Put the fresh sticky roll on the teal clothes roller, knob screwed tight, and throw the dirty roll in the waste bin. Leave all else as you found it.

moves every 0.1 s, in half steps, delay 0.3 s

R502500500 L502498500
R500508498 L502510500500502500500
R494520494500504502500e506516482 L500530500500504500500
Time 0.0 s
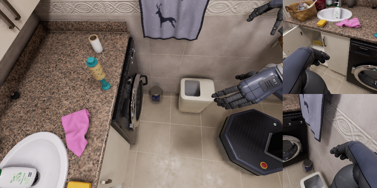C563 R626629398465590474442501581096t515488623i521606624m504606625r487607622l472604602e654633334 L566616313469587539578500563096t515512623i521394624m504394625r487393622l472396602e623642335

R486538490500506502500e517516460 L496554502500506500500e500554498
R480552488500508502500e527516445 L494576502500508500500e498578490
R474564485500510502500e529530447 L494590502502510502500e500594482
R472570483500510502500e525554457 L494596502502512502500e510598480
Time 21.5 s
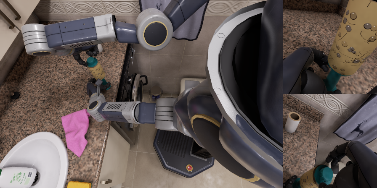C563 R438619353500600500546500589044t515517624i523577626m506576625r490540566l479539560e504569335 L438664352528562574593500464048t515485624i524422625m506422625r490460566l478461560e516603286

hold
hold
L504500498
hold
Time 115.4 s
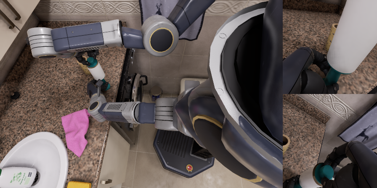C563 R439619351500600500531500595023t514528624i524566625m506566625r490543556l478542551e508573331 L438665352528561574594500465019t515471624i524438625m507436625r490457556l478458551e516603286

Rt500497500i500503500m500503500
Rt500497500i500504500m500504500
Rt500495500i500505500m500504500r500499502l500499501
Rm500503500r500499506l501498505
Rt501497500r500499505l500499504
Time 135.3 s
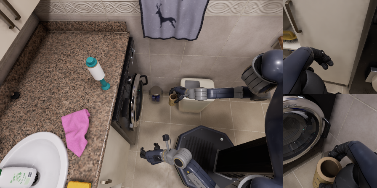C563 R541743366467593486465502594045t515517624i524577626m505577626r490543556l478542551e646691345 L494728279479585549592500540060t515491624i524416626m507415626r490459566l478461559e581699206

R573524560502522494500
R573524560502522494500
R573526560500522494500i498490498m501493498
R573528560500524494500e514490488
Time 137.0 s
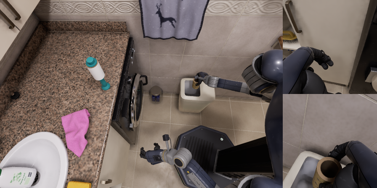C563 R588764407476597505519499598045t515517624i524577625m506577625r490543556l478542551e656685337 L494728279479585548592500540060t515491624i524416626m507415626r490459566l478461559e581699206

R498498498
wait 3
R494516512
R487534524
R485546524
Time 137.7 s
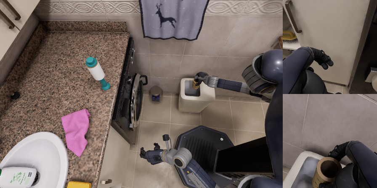C563 R588763407476597505519499598045t515517624i524577625m506577625r490543556l478542551e656685337 L494728279479585548592500540060t515491624i524416626m507415626r490459566l478461559e581699206

R488552520e466524513
R494554512500500500500
R498554506
R500548502
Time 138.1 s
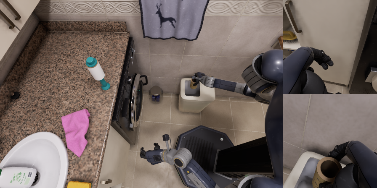C563 R585773412476597505519500598045t515517624i524577625m506577625r490543556l478542551e649691339 L494728279479585548592500540060t515491624i524416626m507415626r490459566l478461559e581699206

R500538498
R502520498
hold
hold
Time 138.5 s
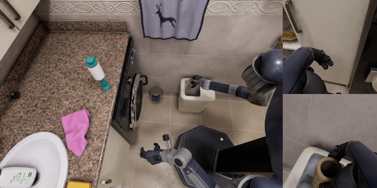C563 R584784413476597505519500598045t515517624i524577625m506577625r490543556l478542551e642695338 L494728279479585548592500540060t515491624i524416626m507415626r490459566l478461559e581699206

R500498500
Rt501513498i499493499m500495499
Rt500504500i500498500m500498500
Rt500499500i500501500m500501500
Rt500498500i500502500m500502500
Rt500497500i500503500m500503500
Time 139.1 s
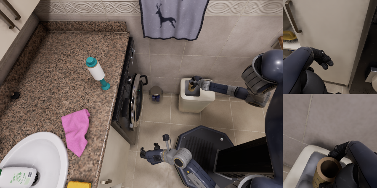C563 R585785413476597505519500598045t515517624i524577625m506577625r490543556l478542551e641695338 L494728279479585548592500540060t515491624i524416626m507415626r490459566l478461559e581699206

Rt500497500i500504500m500504500
Rt500490500i500510500m500509500r500498504l500499504
Rt500492500i500508500r500499504l500499503
Rr500498507l501498506
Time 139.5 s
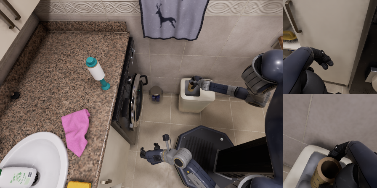C563 R584785413476597505519500598051t514514624i524580625m506580626r490543556l478542551e641695338 L494728279479585548592500540060t515491624i524416626m507415626r490459566l478461559e581699206

Rl500499503
R500494500r500500504l500500503
R500474500t501500500r500500502l500500502
R502450498r500500502e532480509
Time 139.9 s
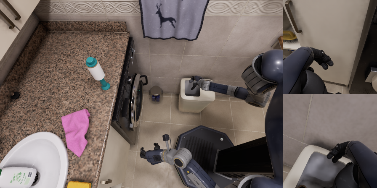C563 R584785413476597505519500598068t514506625i524588625m506588626r490541561l478540556e641695338 L494728279479585548592500540060t515491624i524416626m507415626r490459566l478461559e581699206

R504430490e544470509
R504418482r500500502l501500501e548466501
R507420466e548466489
R511426452e548464481
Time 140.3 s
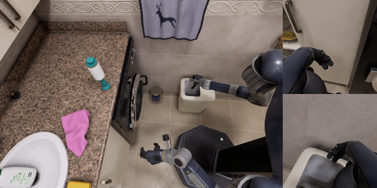C563 R585777413476597505519500598068t515505624i524588625m506588626r490541565l478539558e647691339 L494728279479585548592500540060t515491624i524416626m507415626r490459566l478461559e581699206

R513432448e545462477
R513438448e539464477
R511450456
R509462466
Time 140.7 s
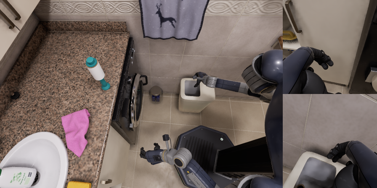C563 R586762406476597505519499598068t515505624i524588625m506588626r490541566l479539559e656685337 L494728279479585548592500540060t515491624i524416626m507415626r490459566l478461559e581699206

R504478480
hold
hold
hold
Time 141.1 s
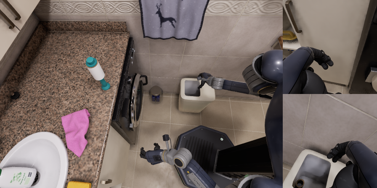C563 R589750396476597505519499598068t515505624i524588625m506588626r490541566l479539559e663678331 L494727279479585549592500540060t515491624i524416626m507415626r490459566l478461559e581699206

hold
hold
hold
hold
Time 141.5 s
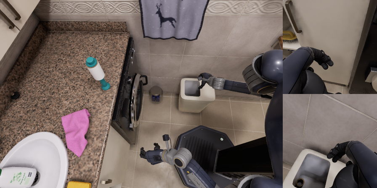C563 R589750396476597505519500598068t515505624i524588625m506588626r490541566l479539559e663678331 L494727279479585549592500540060t515491624i524416626m507415626r490459566l478461559e581699206

hold
hold
hold
hold
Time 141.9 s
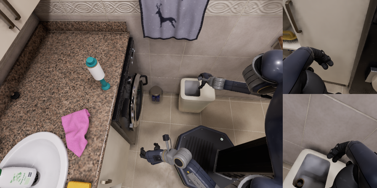C563 R589750396476597505519500598068t515505624i524588625m506588626r490541566l479539559e663678331 L494727279479585549592500540060t515491624i524416626m507415626r490459566l478461559e581699206

hold
hold
hold
hold
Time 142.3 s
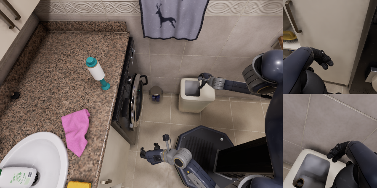C563 R589750396476597505519500598068t515505624i524588625m506588626r490541566l479539559e663678331 L494728279479585549592500540060t515491624i524416626m507415626r490459566l478461559e581699206

done
